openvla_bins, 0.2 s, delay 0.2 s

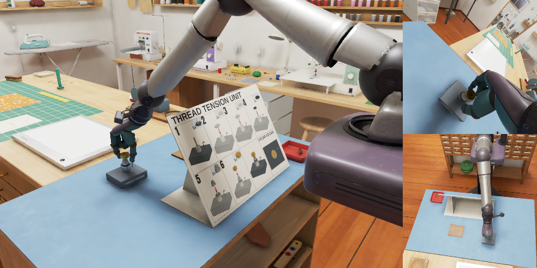R -234 69 1019, 4 92 39, -86 -17 48, 22, tips 16 21 125, 15 73 125, 6 43 74, -10 40 65, -21 39 59. Base. Camera 546, -1 -92 -39

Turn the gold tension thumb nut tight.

128 127 128 127 68 103 36 127 133 128 128 124 128 128 128 128 128 128 128 128 128 128 128 128 128
